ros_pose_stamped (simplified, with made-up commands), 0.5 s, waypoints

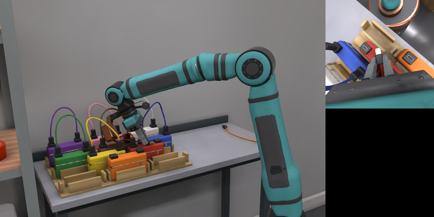R 605 173 111, -36 -27 -89, -59 81 -1, 19. Base. Camera -441 1145 645, 67 -69 -27, -72 -69 -3
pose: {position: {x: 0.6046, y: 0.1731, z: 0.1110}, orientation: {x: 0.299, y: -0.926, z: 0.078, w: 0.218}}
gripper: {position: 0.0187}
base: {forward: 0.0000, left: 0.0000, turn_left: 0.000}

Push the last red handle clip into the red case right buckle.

pose: {position: {x: 0.5971, y: 0.1596, z: 0.1519}, orientation: {x: 0.253, y: -0.954, z: 0.164, w: 0.005}}
gripper: {position: 0.0000}
base: {forward: -0.0001, left: -0.0001, turn_left: 0.000}
